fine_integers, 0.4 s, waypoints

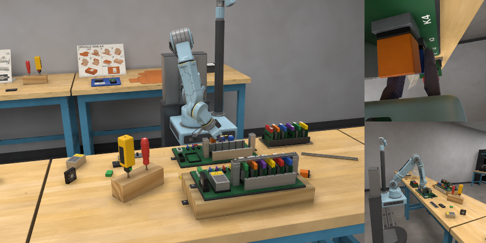R 415 30 38, 1 58 -81, -100 2 0, 27. Base. Camera 1901 -507 686, -92 22 -33, 24 97 -2
41485,2965,3801,-18433,18814,5942,2679,0,0,0

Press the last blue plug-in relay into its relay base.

41496,2960,3797,-18507,18785,6084,3999,-1,-1,-1
